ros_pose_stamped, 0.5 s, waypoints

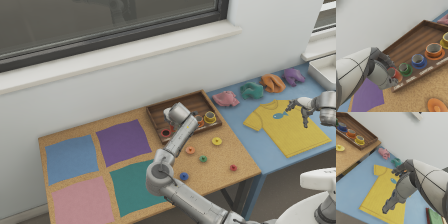R 548 -330 207, 0 0 -100, 100 0 0, 104, tips 9 -10 133, 25 112 135, 7 113 135, -11 113 131. L 808 214 119, -1 0 -100, -100 0 1, 28, tips 15 -28 134, 26 -72 136, 7 -72 135, -11 -46 60. Base. Camera -161 619 1338, 64 -25 -73, -38 -93 -2
right_pose: {position: {x: 0.5482, y: -0.3303, z: 0.2069}, orientation: {x: -0.707, y: -0.707, z: 0.000, w: 0.001}}
right_gripper: {position: 0.1037}
right_thumb: {thumb_x: 0.0088, thumb_y: -0.0100, thumb_z: 0.1331}
right_index: {index_x: 0.0249, index_y: 0.1122, index_z: 0.1349}
right_middle: {middle_x: 0.0065, middle_y: 0.1127, middle_z: 0.1353}
right_ring: {ring_x: -0.0114, ring_y: 0.1131, ring_z: 0.1313}
left_pose: {position: {x: 0.8085, y: 0.2140, z: 0.1185}, orientation: {x: 0.707, y: -0.707, z: -0.002, w: 0.004}}
left_gripper: {position: 0.0281}
left_thumb: {thumb_x: 0.0148, thumb_y: -0.0276, thumb_z: 0.1341}
left_index: {index_x: 0.0261, index_y: -0.0717, index_z: 0.1355}
left_middle: {middle_x: 0.0065, middle_y: -0.0722, middle_z: 0.1351}
left_ring: {ring_x: -0.0108, ring_y: -0.0464, ring_z: 0.0601}
base: {forward: 0.0000, left: 0.0000, turn_left: 0.000}

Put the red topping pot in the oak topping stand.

right_pose: {position: {x: 0.5485, y: -0.3302, z: 0.2070}, orientation: {x: -0.707, y: -0.707, z: 0.001, w: 0.001}}
left_pose: {position: {x: 0.8408, y: 0.2440, z: 0.0854}, orientation: {x: 0.707, y: -0.707, z: -0.001, w: 0.001}}
left_gripper: {position: 0.0132}
left_thumb: {thumb_x: 0.0168, thumb_y: -0.0446, thumb_z: 0.1301}
left_index: {index_x: 0.0247, index_y: -0.0629, index_z: 0.1333}
left_middle: {middle_x: 0.0063, middle_y: -0.0643, middle_z: 0.1322}
left_ring: {ring_x: -0.0107, ring_y: -0.0455, ring_z: 0.0607}
base: {forward: 0.0003, left: 0.0001, turn_left: -0.001}
